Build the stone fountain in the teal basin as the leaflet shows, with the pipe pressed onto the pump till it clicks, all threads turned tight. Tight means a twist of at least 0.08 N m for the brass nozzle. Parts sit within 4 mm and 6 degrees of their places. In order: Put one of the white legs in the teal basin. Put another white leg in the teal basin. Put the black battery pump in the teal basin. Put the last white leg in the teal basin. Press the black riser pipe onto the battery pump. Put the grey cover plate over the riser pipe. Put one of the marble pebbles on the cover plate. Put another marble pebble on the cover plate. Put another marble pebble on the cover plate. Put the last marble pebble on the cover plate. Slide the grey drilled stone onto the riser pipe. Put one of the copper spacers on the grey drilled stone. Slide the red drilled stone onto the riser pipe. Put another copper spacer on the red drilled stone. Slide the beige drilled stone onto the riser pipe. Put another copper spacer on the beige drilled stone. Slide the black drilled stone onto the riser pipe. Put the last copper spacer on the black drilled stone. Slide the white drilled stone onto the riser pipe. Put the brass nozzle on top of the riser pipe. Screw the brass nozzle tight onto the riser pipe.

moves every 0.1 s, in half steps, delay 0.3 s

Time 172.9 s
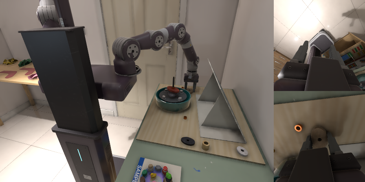C528 R591637499500600500597500477048e552530472 L373593522500600500595500532066e383474491

R455418457500556500500
R449420451500564502500
R447422449498564502500
R445424449498566502500
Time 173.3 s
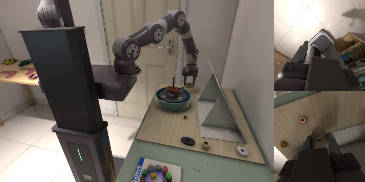C528 R587622494502600501589499455048e550514470 L373593522500600500595500532066e383474491

R445426449500566502500
R445424447500566502500
R447426447500564502500
R449430451498562502500
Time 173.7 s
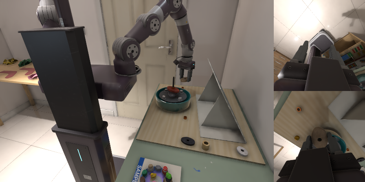C528 R575606483502600500558499418048e542494463 L373593522500600500595500532066e383474491

R459444461498550504500
R471460471500534502500
R484478484500520502500
hold
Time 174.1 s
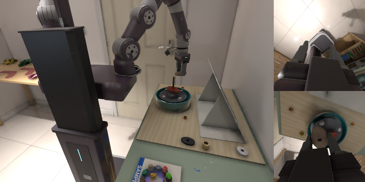C528 R564591473502600500515500401048e531478454 L373593522500600500595500532066e383474491

hold
hold
hold
hold
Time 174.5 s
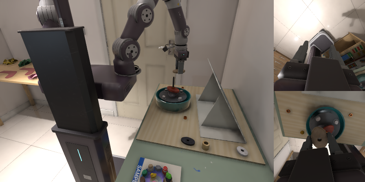C528 R561587470500600500502500400048e526473450 L373593522500600500595500532066e383474491

R476500481
R457502467
R455504465
R461508471
R476514483
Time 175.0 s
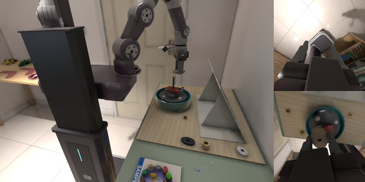C528 R559588469500600500502500400048e526473450 L373593522500600500595500532066e383474491

R492518492
R500520498
R500522500
R498534498
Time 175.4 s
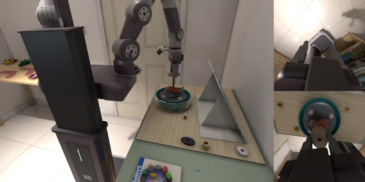C528 R552590463501600500502500400048e524471448 L373593522500600500595500532066e383474491

R498548498
R500554498
R500552498
R500536498
